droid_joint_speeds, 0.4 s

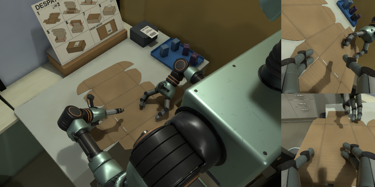R joints 3 -2 84 51 -94 -8, 407 -34 24, -10 80 -59, 99 14 2, 74, tips 0 -47 146, 12 45 146, -12 43 146. L joints 8 8 84 58 -86 50, 486 117 47, 11 -76 -64, -65 -55 53, 75, tips 0 46 145, 12 -45 147, -12 -46 147. Torso joints 716. Base. Camera -22 375 926, 47 -38 -80, -60 -80 3

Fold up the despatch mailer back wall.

[-0.04, 0.00, 0.04, 0.01, -0.07, -0.07, 0.43, 0.000, 0.000, 0.000, 0.000, 0.000, 0.000, 0.000, 0.002, 0.000, -0.20, 0.04, 0.23, 0.04, 0.10, 0.11, 0.37, 0.000, 0.000, 0.000, 0.000, 0.000, 0.000, 0.000, 0.000, 0.000, 0.000, 0.000, 0.000, 0.000]
